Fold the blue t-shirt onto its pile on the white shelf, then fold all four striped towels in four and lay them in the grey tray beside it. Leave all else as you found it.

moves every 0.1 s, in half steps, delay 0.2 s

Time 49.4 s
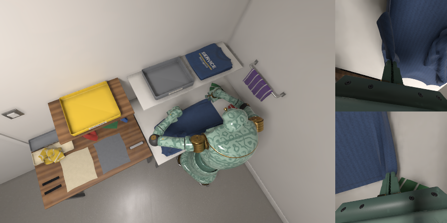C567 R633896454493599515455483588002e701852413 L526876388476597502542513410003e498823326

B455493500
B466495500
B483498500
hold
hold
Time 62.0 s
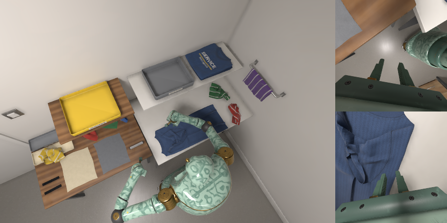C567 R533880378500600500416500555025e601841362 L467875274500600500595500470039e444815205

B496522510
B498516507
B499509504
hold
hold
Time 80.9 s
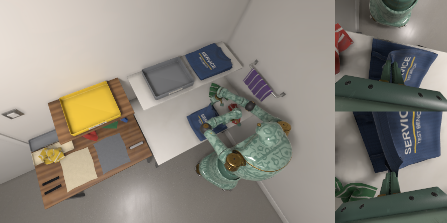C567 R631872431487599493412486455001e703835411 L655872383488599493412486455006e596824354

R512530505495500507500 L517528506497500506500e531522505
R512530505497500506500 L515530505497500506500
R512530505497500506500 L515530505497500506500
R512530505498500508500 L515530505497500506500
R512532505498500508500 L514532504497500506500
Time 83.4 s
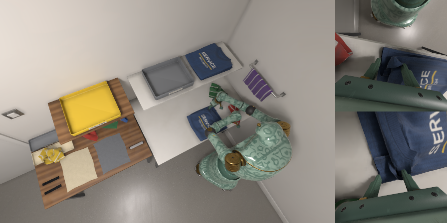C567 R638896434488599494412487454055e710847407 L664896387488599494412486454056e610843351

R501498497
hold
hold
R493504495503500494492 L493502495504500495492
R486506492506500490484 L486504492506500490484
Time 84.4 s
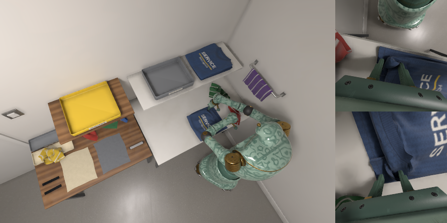C567 R635897432499600500411499454039e703845405 L661897386499600500411499454040e602848344

R501498502500500500497 L502500499500500500497
R503500501
R502500499500500500497
R502502499 L502500499500500500497
R503502501500500500497 L503502501500500500494
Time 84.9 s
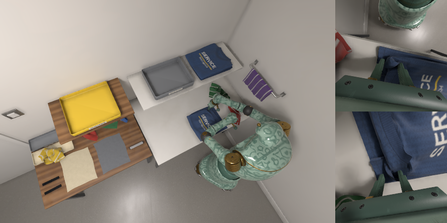C567 R635897432500600500411500454035e702844405 L661897386500600500411500454037e602848343

R505500501 L504502502
R506500503 L505500501500500500497
R506500503 L508500502
R509500504500500500495 L509500504502500499497
R513500506 L512500505
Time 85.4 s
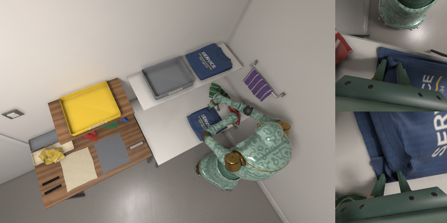C567 R636898433500600500411500454032e703845405 L662897386500600500411500454028e603848344

R516502507 L513500506
R517500509 L517500509
R518500511500500500495 L519500510500500500496
R522500510 L522500510
R526500513 L523500512500500500497
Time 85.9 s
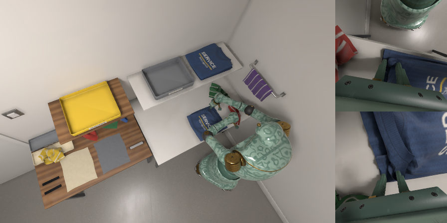C567 R640898435500600500411500454022e706845406 L666897388500600500411500454021e606848345

R528498516 L529500513e534502510
R529500518 L530498515e536502509
R519500510 L519498510
R509500504500500500497
hold
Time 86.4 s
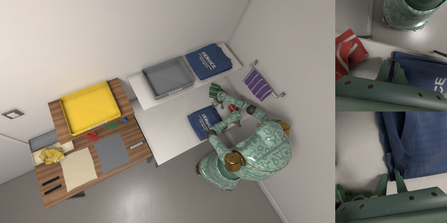C567 R647898439499600500411500454022e712846408 L673897391500600500411500454018e613848348

hold
hold
hold
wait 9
R502488499 L500490500501500502503
R502476499502500499503 L500482500501500502504
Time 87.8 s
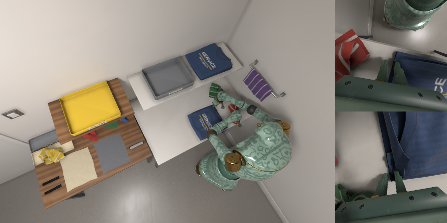C567 R647898439499600500411499454019e713846408 L673897392500600500411500454018e614848348

R501472502 L502478499500500500500
R500474500500500500504 L501480497
R500476500 L499482498
R502480499500500500511 L499482498500500500512
R499484498 L498484497
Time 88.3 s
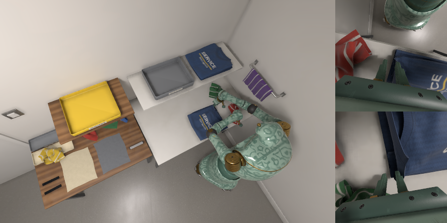C567 R647892439500600500411500454023e713845410 L673893391500600500411500454022e614846349

R497486495499500498511 L493486492500500500511
R492486491 L488486491
R489488490500500500510 L484486488500500500511
R487490489e487502494 L480488486
R486492487 L480492486
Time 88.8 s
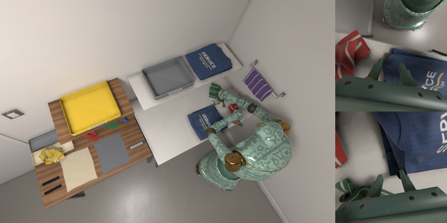C567 R646889438500600500411500454055e713843411 L671889390500600500411500454056e611843350

R489496490 L488494491
hold
hold
hold
hold
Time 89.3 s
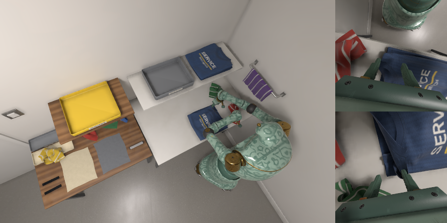C567 R644888436500600500411500454055e710843410 L668887388500600500411500454056e606842349

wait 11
R505502501497500506493
R510506506494500510486
R511508507493500511500
R510508506494500513493
R511506507494502513500
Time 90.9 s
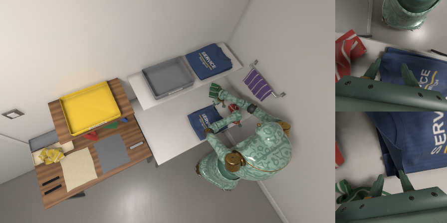C567 R645888437496600498411496454041e713844410 L668887388500600500411500454056e606842349

R513504506494500513493
R513502506494500513500
R513500506495500512500
R512498505496500509500
R513496506496500509500
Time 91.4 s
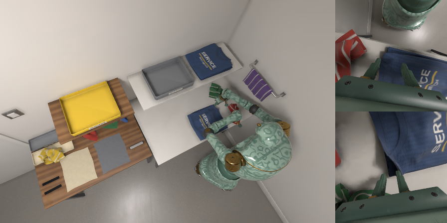C567 R648890439484598492413482455027e720847410 L668887388500600500411500454056e606842349

R513496506495500507500
R513496506495500507497
R513494506496500509500
R515492505496500509500
R515490505495500507500
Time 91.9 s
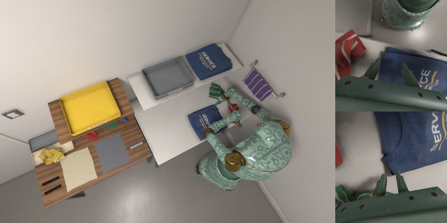C567 R652889441476596488414473456024e725849410 L668887388500600500411500454056e606842349

R512490505495500507500
R507494505
hold
hold
R499498498
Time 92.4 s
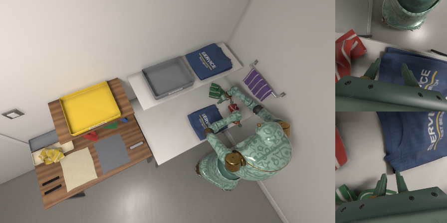C567 R655887443470594484417466457024e729849410 L668887388500600500411500454056e606842349

R497500495502500499513 L502500499498500501505
R483506487505500493500 L503508501498500504500
R468514477507500484515 L503514501497500506505
R463518473510500481500 L504518500497500506500
R468518477511500480514 L505518501497500506506
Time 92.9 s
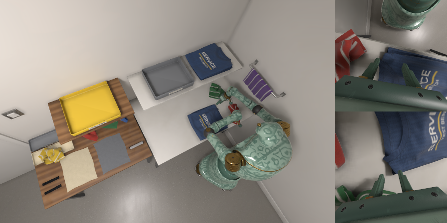C567 R652889441473595487415470456050e728849410 L668889388498600499411498454066e607842350

R479518484511500480500 L503520501497500506500
R489520490511500482500 L502522499497500506500
R494524494506500490500 L502524499
R498526497 L502526499
R499528498 L502528499e511524487
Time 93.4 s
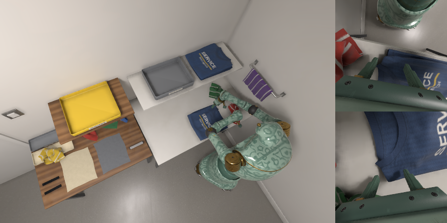C567 R646894436491599495412489454066e717848408 L669894388492600496412491454072e612843351

R500526500 L500528500
R500524500 L500522500
R502516499 L500516500501500502500
R502508499
R502504499500500500493 L499504498500500500492
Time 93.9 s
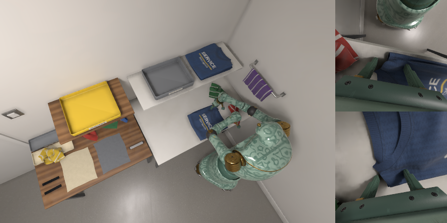C567 R646901436491599495412490454066e715850406 L669901388492600496412491454072e614848348

R496502498 L496504498
R495502496498500501486 L495502496500500500492
R495502496499500503500 L493502495
R495502496499500503492 L493504495499500503490
R493502495 L491504496498500504490
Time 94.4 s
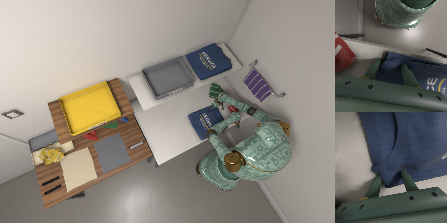C567 R645902436490599495412489454052e715850406 L668901388491599495412490454057e614848348

R494502497498500501494 L491504496499500503494
R493502495498500504500 L490504494499500503500
R493502495498500504492 L490504494498500504492
R493502495498500504500 L490504494496500505500
R494502497497500506494 L493504495496500505492
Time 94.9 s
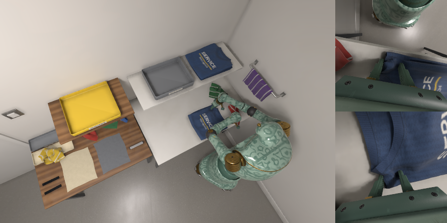C567 R643901435487599493412485455031e715850406 L666901387487599494412486455034e613847348

R493502495497500506500 L493504495497500506500
R494502497495500507493 L493504495495500507492
R493502495494500510500 L490504494494500510500
R494504497494500510490 L490506494494500510491
R495502496 L493504495
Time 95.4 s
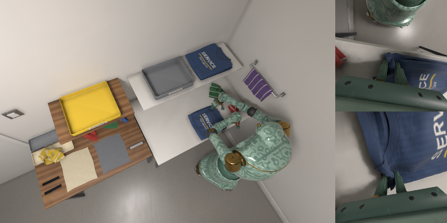C567 R641901434481598490413478455019e715851405 L664901386481598490413479455018e614845350

R495506496498500501494 L493504495497500502494
R496504498500500500494 L493504495498500501494
R497506499
hold
R499506498
